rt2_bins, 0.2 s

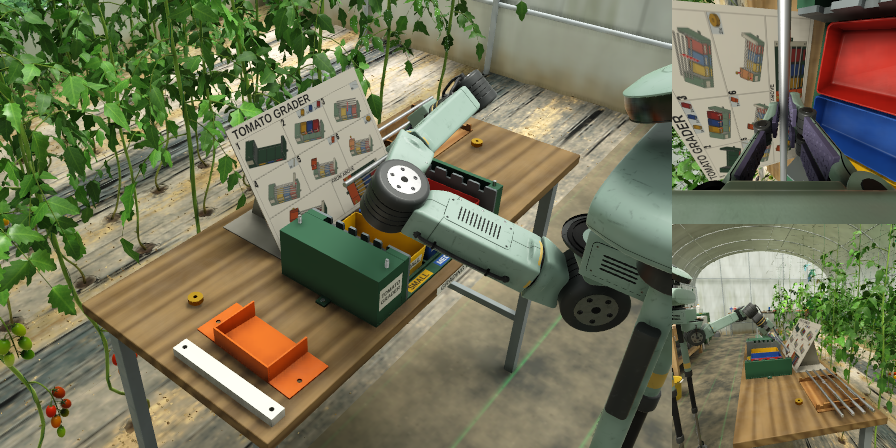R 754 -187 167, 66 8 -75, -75 0 -66, 11. Base. Camera -1 949 957, 51 -62 -59, -77 -63 0

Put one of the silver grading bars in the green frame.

0 122 159 121 129 127 128 255 128 128 128
